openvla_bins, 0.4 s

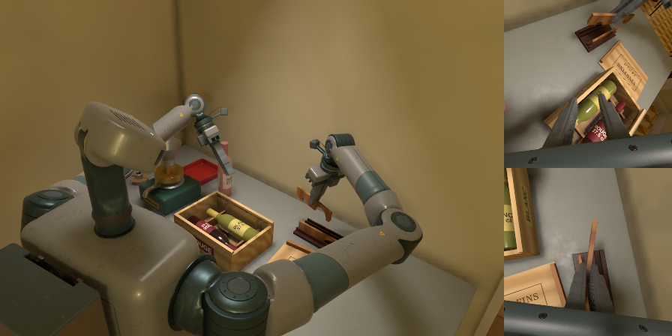R 212 110 1292, -18 68 71, 87 -23 44, 7. L -81 12 1337, 46 88 10, 25 -1 -97, 38. Base. Camera 894, 3 -87 -50

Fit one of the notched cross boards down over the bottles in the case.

67 100 115 124 179 157 0 127 121 141 152 181 136 76 128 128 128
